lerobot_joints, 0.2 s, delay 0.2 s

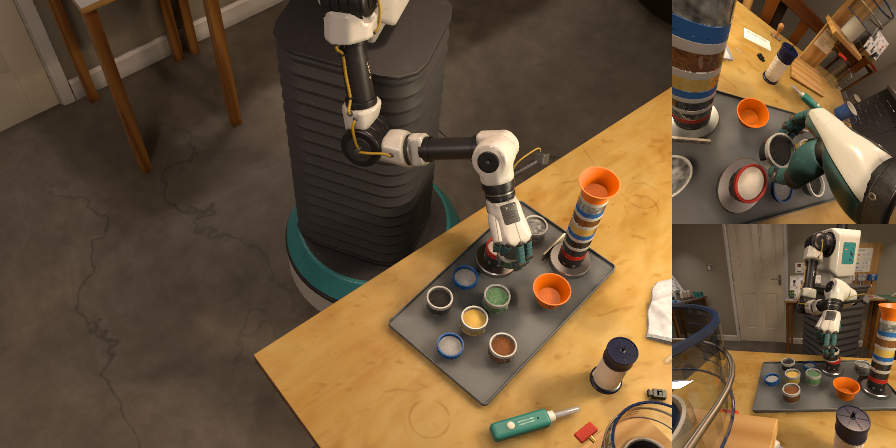R joints 9 15 104 -12 -86 47, 458 -381 861, 1 0 -100, 68 -74 1, 49, tips 15 15 124, 24 79 125, 6 79 125, -10 41 57, -22 41 52. Torso joints 367. Base. Camera 524 -1347 2257, -25 52 -82, 92 39 -3
{"j1.pos": 9.1, "j2.pos": 15.2, "j3.pos": 104.4, "j4.pos": -12.2, "j5.pos": -86.4, "j6.pos": 46.9, "grip.pos": 51, "thumb_x.pos": 14.9, "thumb_y.pos": 15.1, "thumb_z.pos": 124.2, "index_x.pos": 24.5, "index_y.pos": 79.5, "index_z.pos": 125.3, "middle_x.pos": 6.2, "middle_y.pos": 79.1, "middle_z.pos": 125.3, "ring_x.pos": -9.8, "ring_y.pos": 41.4, "ring_z.pos": 56.9, "little_x.pos": -21.8, "little_y.pos": 41.5, "little_z.pos": 51.6, "t1.pos": 366.8, "forward.pos": 0.0, "left.pos": 0.0, "turn_left.pos": 0.0}

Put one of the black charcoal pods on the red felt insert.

{"j1.pos": 5.7, "j2.pos": 8.7, "j3.pos": 110.2, "j4.pos": -18.9, "j5.pos": -89.2, "j6.pos": 46.1, "grip.pos": 36, "thumb_x.pos": 15.4, "thumb_y.pos": 29.1, "thumb_z.pos": 122.3, "index_x.pos": 22.5, "index_y.pos": 72.5, "index_z.pos": 124.3, "middle_x.pos": 6.3, "middle_y.pos": 71.5, "middle_z.pos": 124.0, "ring_x.pos": -10.6, "ring_y.pos": 42.1, "ring_z.pos": 56.2, "little_x.pos": -21.7, "little_y.pos": 42.1, "little_z.pos": 50.9, "t1.pos": 366.8, "forward.pos": 0.0, "left.pos": 0.0, "turn_left.pos": 0.0}
